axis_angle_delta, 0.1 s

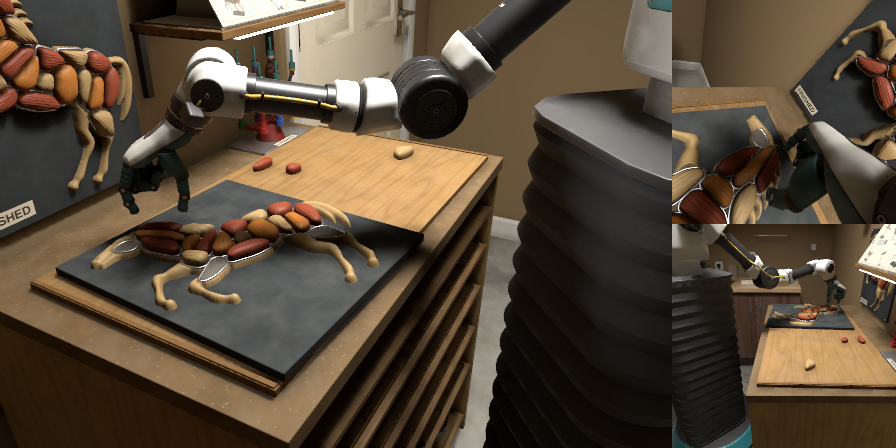R 645 -317 82, 0 1 -100, 99 -11 0, 40, tips 15 9 124, 15 84 125, 6 43 74, -10 40 66, -21 39 59. Base. Camera 526 513 471, -17 -86 -47, -98 20 -1

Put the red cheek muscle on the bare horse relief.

position: -0.1 -0.1 0.0; gripper: 4.0; thumb: 0.0 0.0 0.0; index: 0.0 0.0 0.0; middle: 0.0 0.0 0.0; ring: 0.0 0.0 0.0; little: 0.0 0.0 0.0
base: 0.3 0.4 -0.4
